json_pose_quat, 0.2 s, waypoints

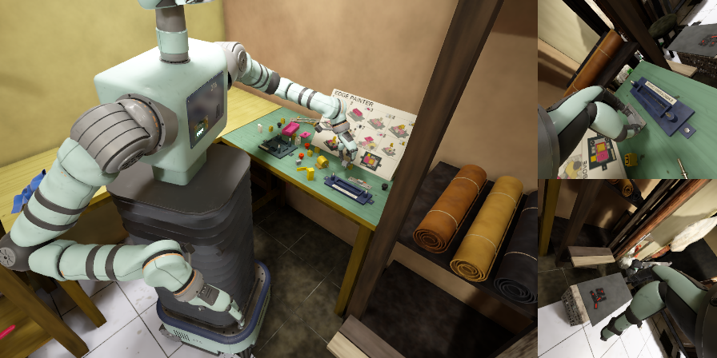R 241 -320 66, 0 0 -100, 100 0 0, 81, tips 13 -10 103, 18 89 104, 3 90 105. L 449 340 82, 0 1 -100, -86 51 1, 7, tips 13 -25 104, 13 -53 105, 5 -37 56. Base. Camera 439 -581 725, -23 73 -64, 95 30 0
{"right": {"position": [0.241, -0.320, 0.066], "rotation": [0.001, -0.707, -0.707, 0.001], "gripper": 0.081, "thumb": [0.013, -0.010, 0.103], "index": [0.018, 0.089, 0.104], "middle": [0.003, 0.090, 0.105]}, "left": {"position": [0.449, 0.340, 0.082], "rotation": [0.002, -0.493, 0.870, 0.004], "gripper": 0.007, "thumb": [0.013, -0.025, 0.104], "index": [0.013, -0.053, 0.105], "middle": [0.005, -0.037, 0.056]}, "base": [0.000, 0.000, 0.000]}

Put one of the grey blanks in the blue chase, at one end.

{"right": {"position": [0.242, -0.320, 0.066]}, "left": {"position": [0.480, 0.302, 0.088], "rotation": [0.000, -0.564, 0.825, 0.002], "gripper": 0.000, "thumb": [0.014, -0.039, 0.100], "index": [0.015, -0.039, 0.100], "middle": [0.005, -0.037, 0.055]}}
